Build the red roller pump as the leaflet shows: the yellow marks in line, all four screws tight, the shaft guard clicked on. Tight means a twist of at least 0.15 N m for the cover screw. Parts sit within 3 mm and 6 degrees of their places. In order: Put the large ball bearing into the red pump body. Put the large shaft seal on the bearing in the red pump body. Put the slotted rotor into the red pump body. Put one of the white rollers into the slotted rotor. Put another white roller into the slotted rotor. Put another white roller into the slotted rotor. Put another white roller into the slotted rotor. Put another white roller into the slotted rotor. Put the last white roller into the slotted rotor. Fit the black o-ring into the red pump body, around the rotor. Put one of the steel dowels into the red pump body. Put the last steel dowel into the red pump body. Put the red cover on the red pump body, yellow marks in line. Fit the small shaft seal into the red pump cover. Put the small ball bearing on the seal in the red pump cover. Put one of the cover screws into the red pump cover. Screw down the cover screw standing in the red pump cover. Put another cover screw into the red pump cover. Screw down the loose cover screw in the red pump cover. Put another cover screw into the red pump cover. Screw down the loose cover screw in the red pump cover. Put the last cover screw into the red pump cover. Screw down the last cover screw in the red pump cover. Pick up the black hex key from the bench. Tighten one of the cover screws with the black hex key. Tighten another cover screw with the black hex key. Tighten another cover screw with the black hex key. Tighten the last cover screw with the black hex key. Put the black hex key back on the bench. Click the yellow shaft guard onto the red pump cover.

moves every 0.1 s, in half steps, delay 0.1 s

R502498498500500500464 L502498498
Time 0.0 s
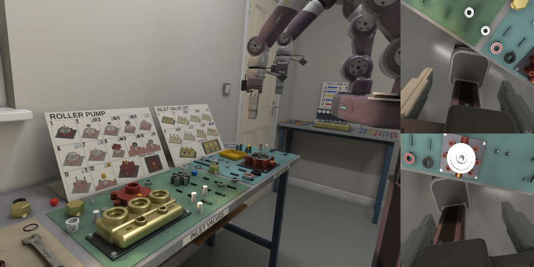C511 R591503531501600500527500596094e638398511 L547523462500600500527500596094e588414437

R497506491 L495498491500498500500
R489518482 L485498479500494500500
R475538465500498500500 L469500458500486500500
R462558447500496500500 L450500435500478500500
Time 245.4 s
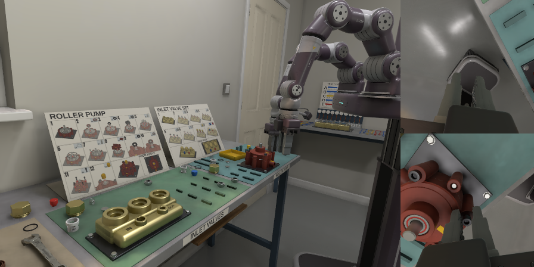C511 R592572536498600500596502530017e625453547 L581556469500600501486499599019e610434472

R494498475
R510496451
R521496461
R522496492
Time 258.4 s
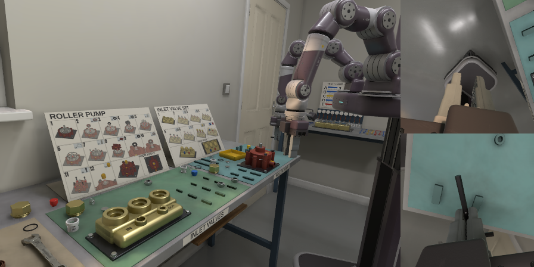C511 R615570592500600500403500525006e629445589 L583556459500600501474499597019e611434465

R466494464500568500500
R464496463500568500500
R464496463500568502500
R464494463498568502500
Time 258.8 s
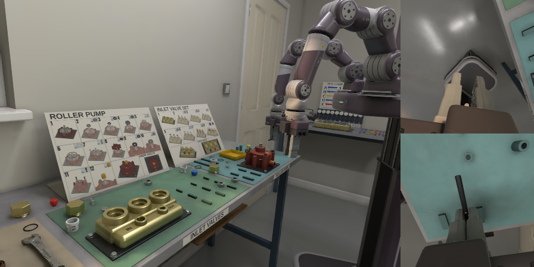C511 R607570585501600501427500568006e626445582 L583556459500600501474499597019e611434465

R466494464498568502500
R465494466498568502500
R463494465500568502500
R465496466498568500500
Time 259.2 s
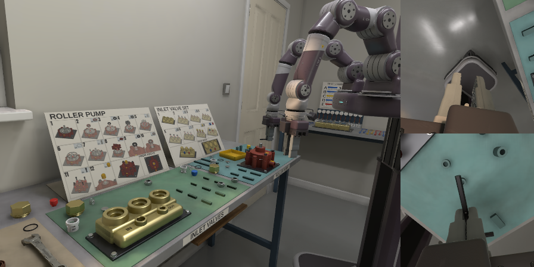C511 R600569578500600500462500593006e624446576 L583556459500600501474499597019e611434465

R466496464498568500500
R464494463498568502500
R463494465500566502500
R465494466500566502500
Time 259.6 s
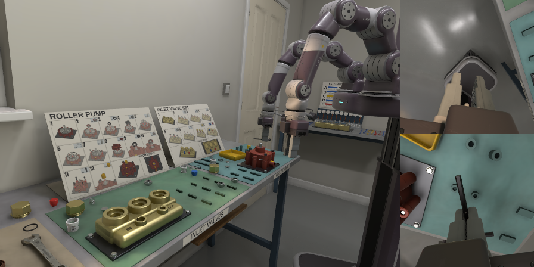C511 R591568570500600500517500599006e622448571 L583556459500600501474499597019e611434465

R465494466500568502500
R466494464498568502500
R466494464498568500500
R463494465498568500500
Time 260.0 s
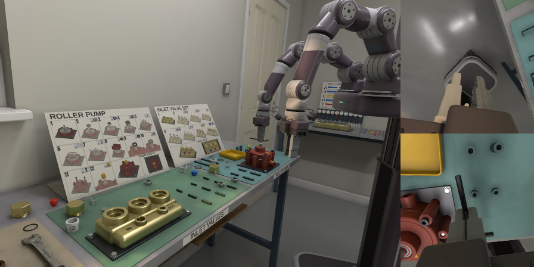C511 R583567562500600500561500579006e621451566 L583556459500600501474499597019e611434465

R463494465500568502500
R465494466500568502500
R465494466500568502500
R466496464498568502500
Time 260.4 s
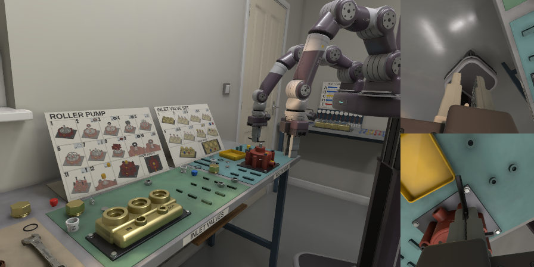C511 R575567555501600500591499540006e619455561 L583556459500600501474499597019e611434465

R465494466498566502500
R467494466498566502500
R469494468500562502500
R476496476500548502500
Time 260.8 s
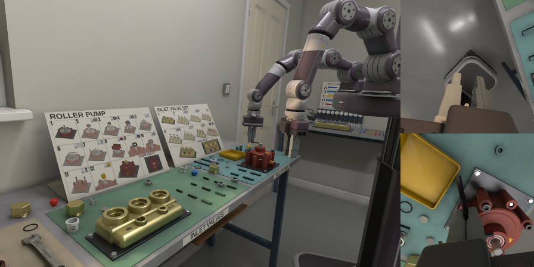C511 R567566548500600500600500493006e618461557 L583556459500600501474499597019e611434465

R484496485500530500500
R495498493500514500500
hold
hold
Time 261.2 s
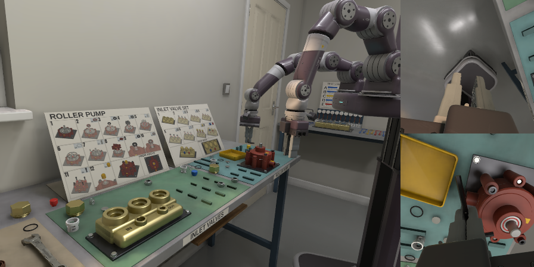C511 R564566545501600500597499474006e618465555 L583556459500600501474499597019e611434465

hold
hold
R504510503
R504522501
R506528501498502502500
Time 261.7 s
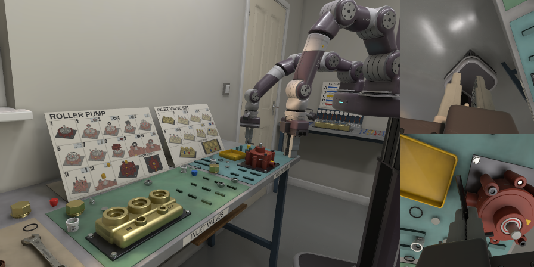C511 R564567545501600500597499474006e618466555 L583556459500600501474499597019e611434465

R506524499
R516516499
R523504496
R519496497
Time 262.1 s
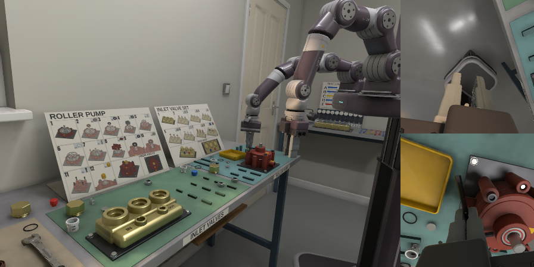C511 R566572544499600499596501473006e618469555 L583556459500600501474499597019e611434465

R515494496
R515488496
R517482497
R517480497
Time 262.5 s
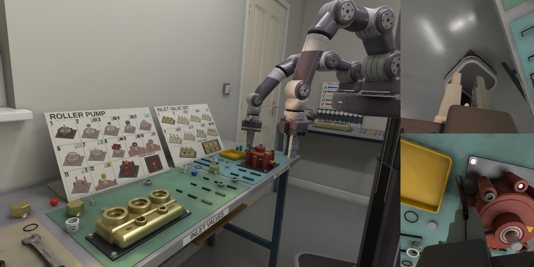C511 R566570544498600500596502473006e618466555 L583556459500600501474499597019e611434465

R519480497
R519480497
R518480499
R518482499501498496500
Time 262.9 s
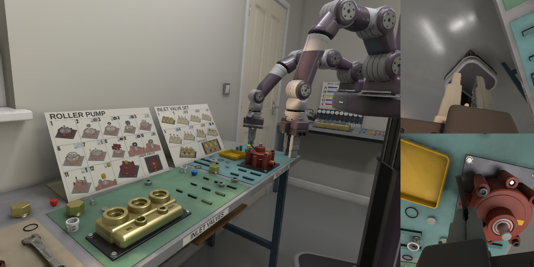C511 R568566543498600499596502473006e619461554 L583556459500600501474499597019e611434465

R516482499
R516486499
R516490499
R517494497
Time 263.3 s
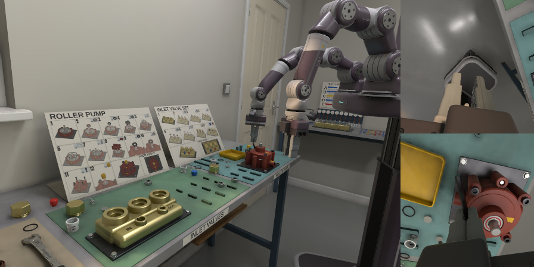C511 R571564543500600500596500474005e620458554 L584556459500600501474499597019e611434465

R515496496
R510498500
R504496503
R493494505
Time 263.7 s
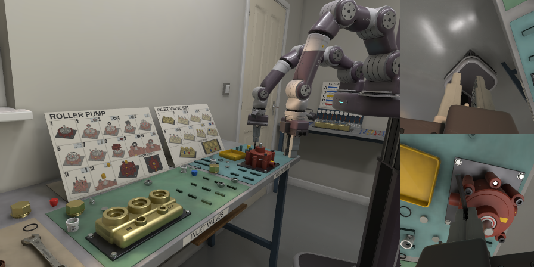C511 R573563542500600500596500474005e620456553 L583556459500600501474499597019e611434465

R485492506500498500500
R486492500500490500500
R493496491500476500500
R492496478500458502500
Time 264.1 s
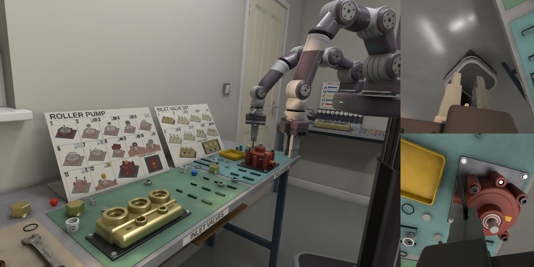C511 R570562542500600500598500478005e620457554 L583556459500600501474499597019e611434465

R489498472500442502500
R485498469500432500500
R487498467500430500500
R489496468500430500500
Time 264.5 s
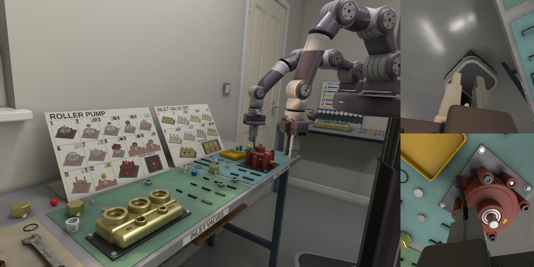C511 R567562537500600500599500515005e619461551 L583556459500600501474499597019e611434465

R491498470500430502500
R495498471500428502500
R499496471500430500500
R501496472500430500500
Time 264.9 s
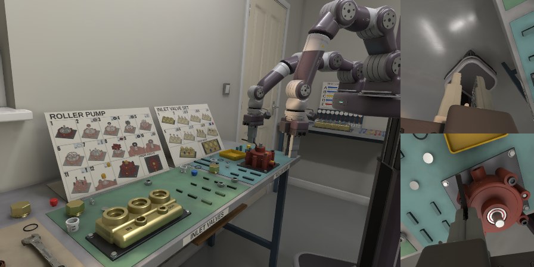C511 R565562530500600500575500567005e620465547 L583556459500600501474499597019e611434465

R503496472500430500500
R507498473500428500500
R509496471500428500500
R513498470500430500500
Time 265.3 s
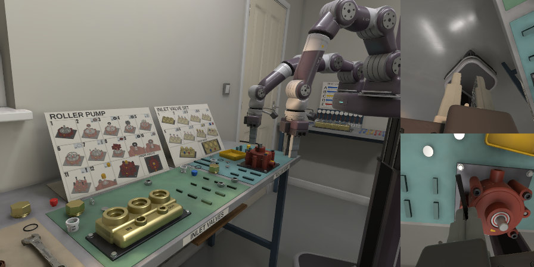C511 R565562523500600500532500595005e620467544 L583556459500600501474499597019e611434465

R517496470500430500500
R521496471500430500500
R523496471500430500500
R525498474500430500500
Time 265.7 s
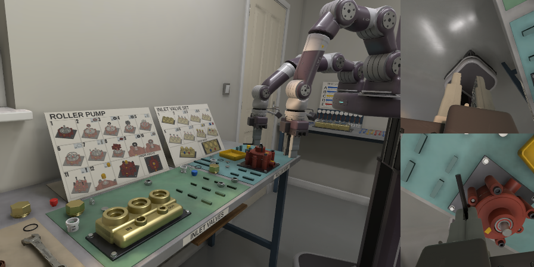C511 R567561518500600500488500599005e622467540 L583556459500600501474499597019e611434465

R526496476500434500500
R523496484500450500500
R516496491500466500500
R509498495
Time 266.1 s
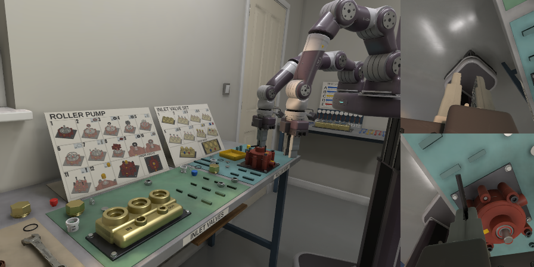C511 R572561512500600500443500582005e624465537 L583556459500600501474499597019e611434465

R506500501500494500500
R504498503
hold
hold
hold
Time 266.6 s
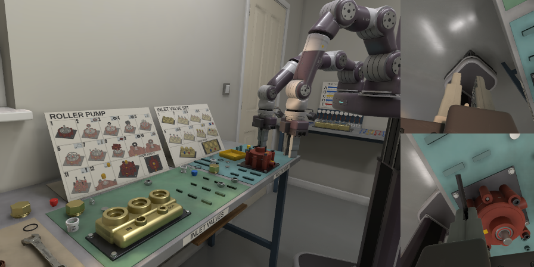C511 R573561512500600500439500579005e624464537 L583556459500600501474499597019e611434465

R503504507502508500500
R504510511504516501500
R505510509
R503504505
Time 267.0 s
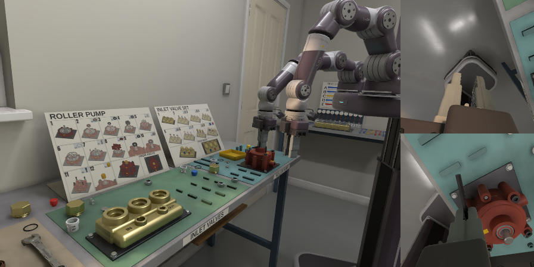C511 R573563513500600502444498583005e624465537 L583556459500600501474499597019e611434465

R504502503
R504502501
R504504501
R502506500
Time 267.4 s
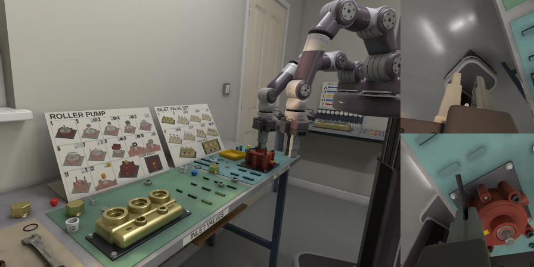C511 R573564513500600502445498583005e624466537 L583556459500600501474499597019e611434465

hold
hold
hold
R501498508500522500500
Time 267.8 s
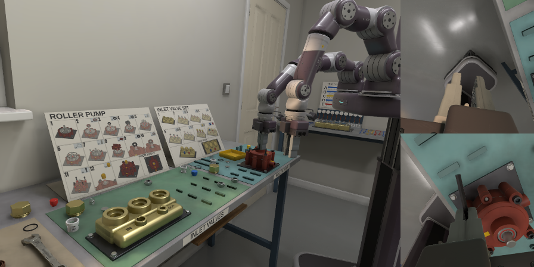C511 R573565513500600502445498583005e624467536 L583556459500600501474499597019e611434465

R498498514500544500500
R497498516500554500500
R499498516500554502500
R499498516500554502500
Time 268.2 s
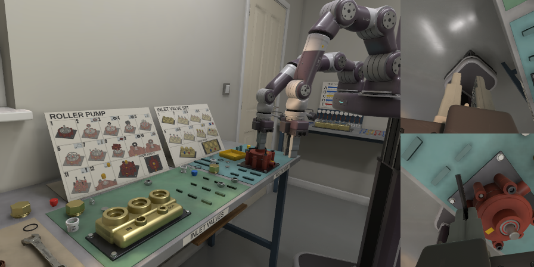C511 R572565515501600502471498596005e623467538 L583556459500600501474499597019e611434465

R501498518500554500500
R503498519500556500500
R503498517500552500500
R504498513500534500500
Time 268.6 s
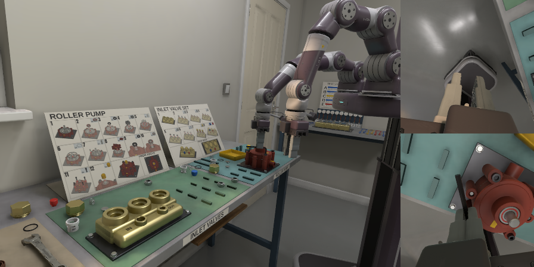C511 R572565517501600501504499600005e623466539 L583556459500600501474499597019e611434465

R503498509500516500500
R503498505
hold
R503498505500502500500
R502498500500490500500
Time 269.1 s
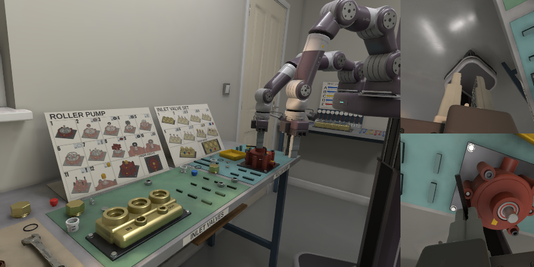C511 R572565518502600501518499598005e622466540 L583556459500600501474499597019e611434465

R502498498502478500500
R502496498502480500500
R502494500
R502486500
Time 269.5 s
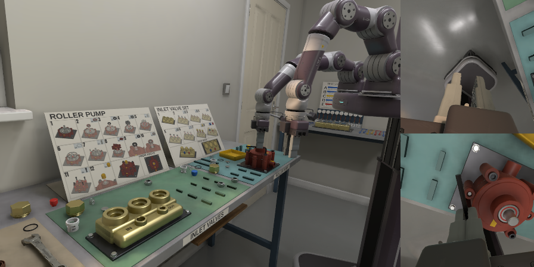C511 R572565518502600501508498600005e623466540 L583556459500600501474499597019e611434465

R504480503
R509484510500502502500
R513490518500510500500
R521488530500520500500
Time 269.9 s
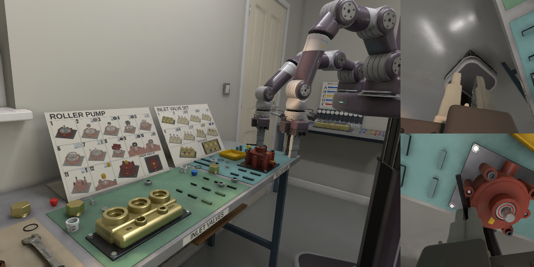C511 R572562519501600502508498600005e623463540 L583556459500600501474499597019e611434465

R529486543498526500500
R536484553498532502500
R537484557500534500500
R537484557500536500500
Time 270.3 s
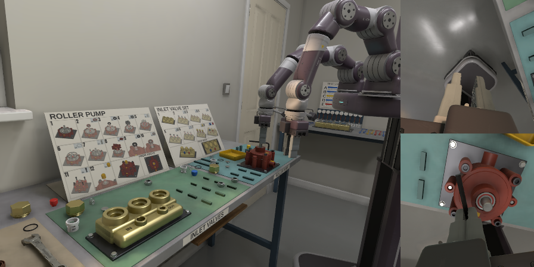C511 R577560526501600500526500597005e624454544 L583556459500600501474499597019e611434465

R535486555500534500500
R531496546500534500500
R525506535500530500500
R515514521500524500500
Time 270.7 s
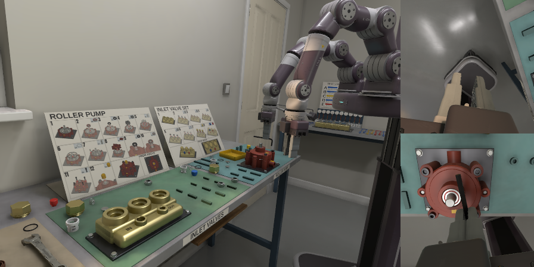C511 R584558537500600500549500587005e626446550 L583556459500600501474499597019e611434465

R509516510500516500500
R502510502
hold
hold
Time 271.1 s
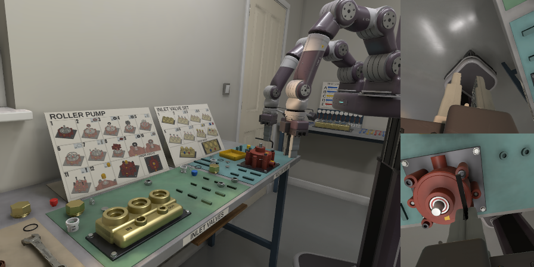C511 R586561540500600500560500580005e625447551 L583556459500600501474499597019e611434465

hold
R508504499500504498500
R511510498501506496500
R509510497501506496500
R504504499
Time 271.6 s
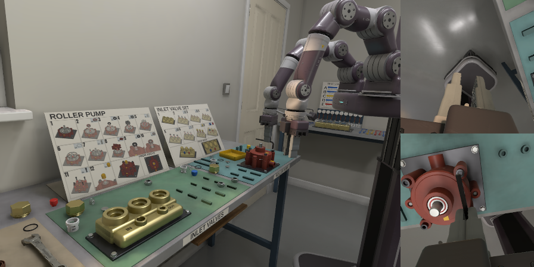C511 R587562539502600501561499579005e625448551 L583556459500600501474499597019e611434465

R502502500
R502502502
R502504502
R504506503
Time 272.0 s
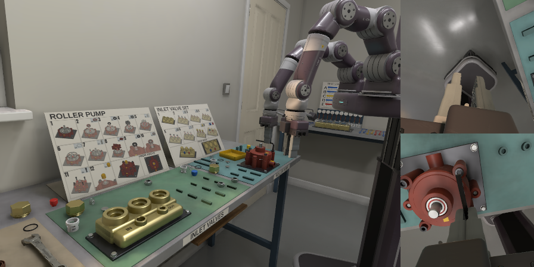C511 R587564539503600501562498578005e625449550 L583556459500600501474499597019e611434465

hold
hold
hold
R507500505500518500500
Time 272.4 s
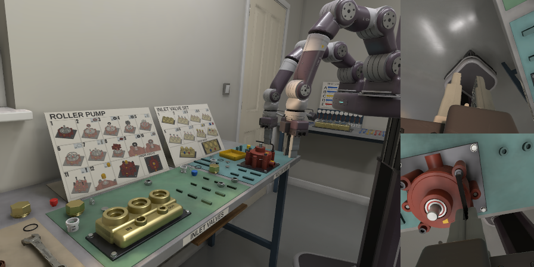C511 R587565539502600500562498578005e624450550 L583556459500600501474499597019e611434465

R511500508500538500500
R512498510500548500500
R514498511500550500500
R515498509500550500500
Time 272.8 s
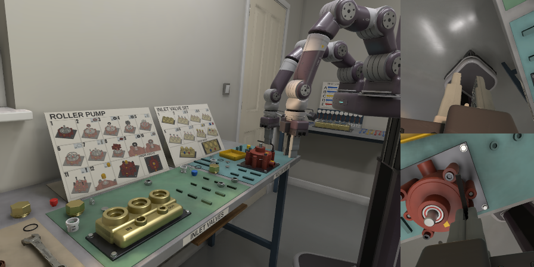C511 R588565540502600500578498563005e625449551 L583556459500600501474499597019e611434465

R517498509500550498500
R517498507500550498500
R517498507500548498500
R513498504500532498500
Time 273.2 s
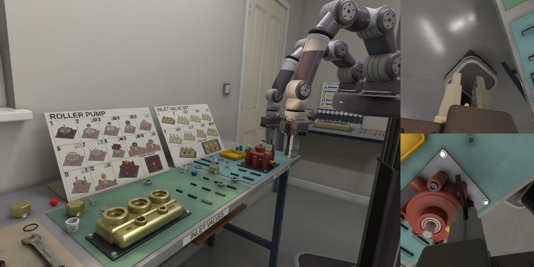C511 R590565541501600499595499533005e625448552 L583556459500600501474499597019e611434465

hold
hold
R502498502500488498500
R498498500500474500500
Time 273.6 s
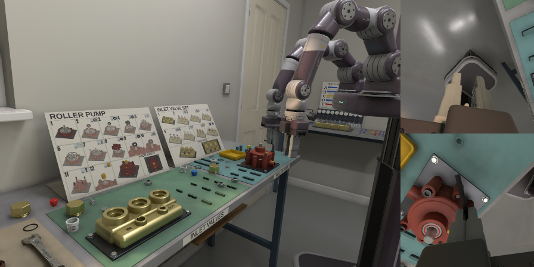C511 R591565542502600500598498520005e625448552 L583556459500600501474499597019e611434465

R498496500500476500500
R500494502
R504488503
R502480502500498500500
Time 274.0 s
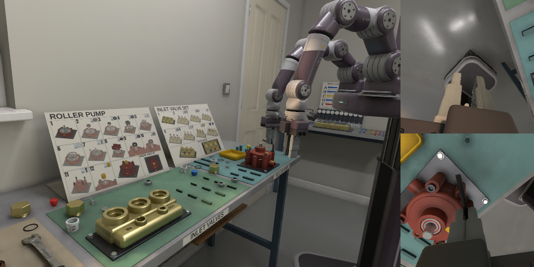C511 R590564541502600500594498533005e625448552 L583556459500600501474499597019e611434465

R497476506500492500500
R486476510500482500500
R464486522500466502500
R440496532500450502500
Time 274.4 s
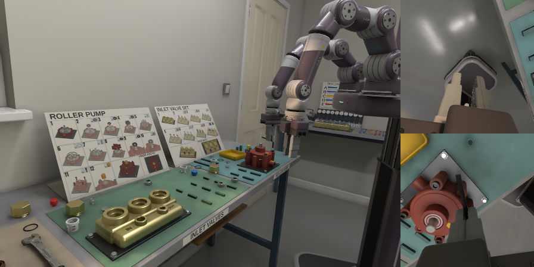C511 R589560542502600500592498539005e626445553 L584556459500600501474499597019e611434465

R424504542500442502500
R420504543501444504500
R439504536501456504500
R461502524499472504500
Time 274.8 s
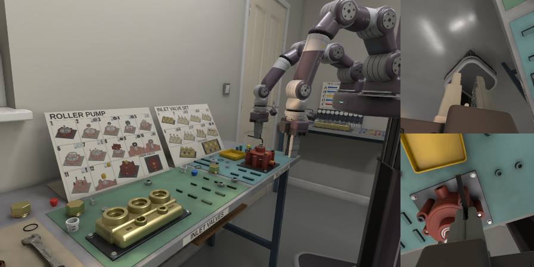C511 R574561550502600500571499570005e621452558 L583556459500600501474499597019e611434465

R482498511500486502500
hold
hold
hold
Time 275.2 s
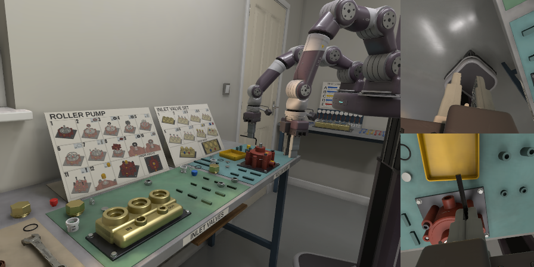C511 R569561553501600500561500579005e619456560 L583556459500600501474499597019e611434465

R506504499498508502500
R511510496498516502500
R509508497498512502500
R504504499
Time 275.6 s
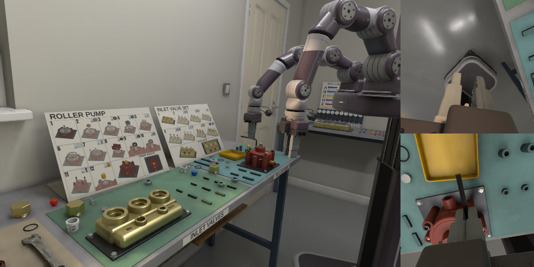C511 R570562553500600499565501576005e619456560 L583556459500600501474499597019e611434465

R502502500
R504504501
R504504503
R504508503
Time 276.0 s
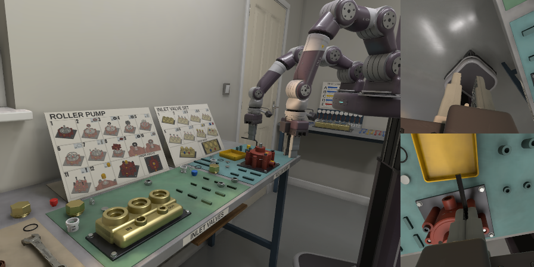C511 R570563552500600499567501575005e619457560 L583556459500600501474499597019e611434465

hold
hold
R507500505500522500500
R510500510500544500500
